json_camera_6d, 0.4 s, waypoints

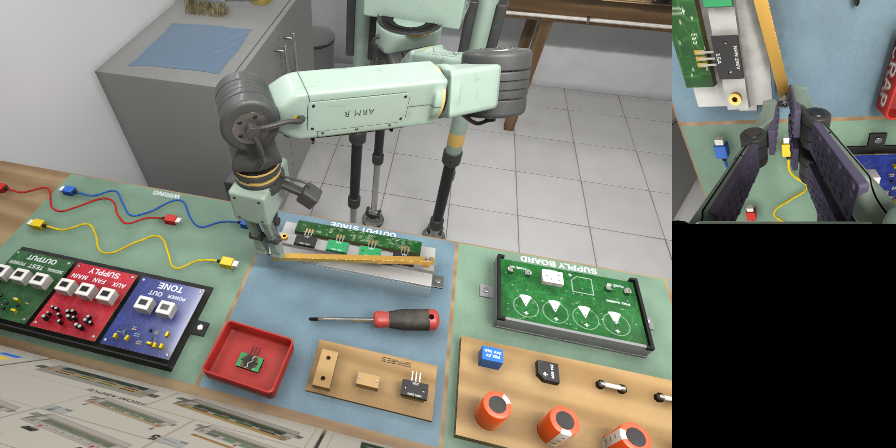R -102 30 685, 1 66 75, -28 73 -63, 7. Camera 622, -1 -66 -75
{"arm": {"position": [-0.102, 0.030, 0.685], "rotation": [0.960, 0.205, -0.189, -0.279, 0.726, -0.629], "gripper": 0.007}}

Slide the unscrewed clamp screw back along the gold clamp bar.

{"arm": {"position": [-0.099, 0.005, 0.705], "rotation": [0.960, 0.206, -0.190, -0.280, 0.727, -0.626], "gripper": 0.000}}
